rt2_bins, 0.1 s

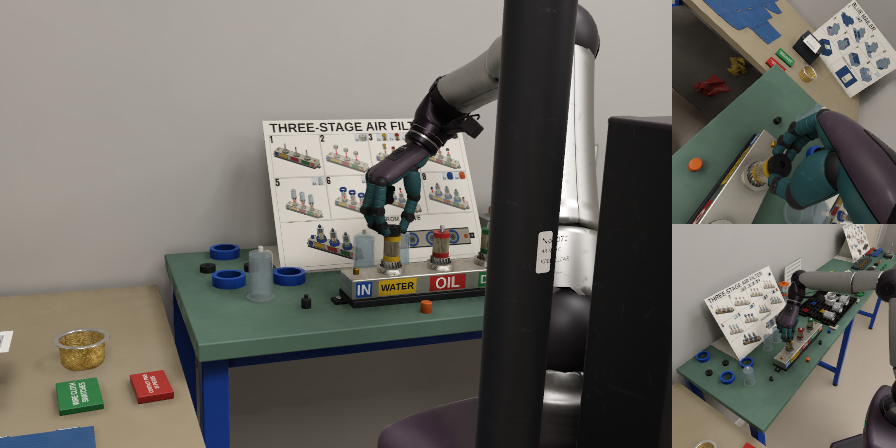R 532 -61 122, 0 0 -100, -1 100 0, 19, tips 16 29 124, 24 63 125, 6 64 125, -10 40 61, -21 40 55. Base. Camera -508 519 409, 88 -41 -23, -41 -91 2

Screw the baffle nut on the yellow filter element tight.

0 128 128 128 128 128 94 246 128 129 128 128 127 128 128 127 128 128 128 127 127 128 127 128 128 128
